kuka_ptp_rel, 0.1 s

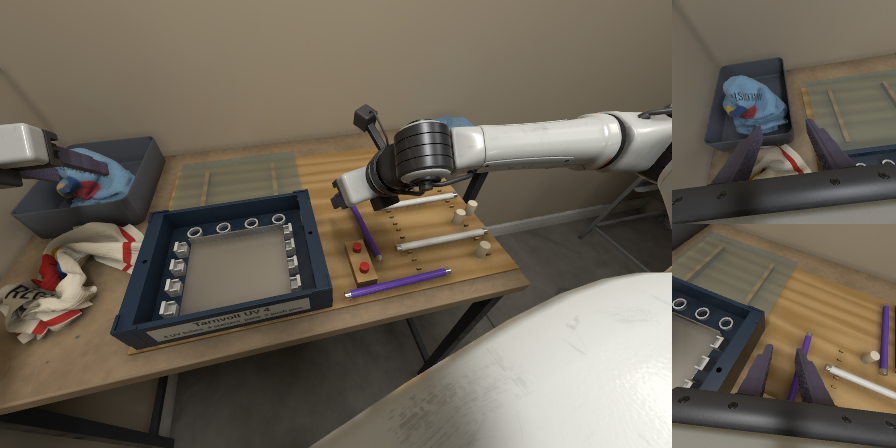R joints 85 67 -90 132 -133 72 71, 501 -252 902, 64 1 -77, 2 -100 0, 36. L joints 61 23 -31 82 -143 82 13, 712 190 985, 68 -18 -71, -25 -97 0, 70. Torso joints 303. Base. Head -28 47. Camera 140 -37 1272, 60 -32 -73, -47 -88 0

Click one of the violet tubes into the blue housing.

R: PTP_REL {A1 -1.84, A2 -0.29, A3 -0.86, A4 -0.13, A5 -2.97, A6 1.15, A7 2.96}
L: PTP_REL {A1 -0.01, A2 0.01, A3 0.01, A4 -0.06, A5 0.02, A6 -0.04, A7 -0.04}
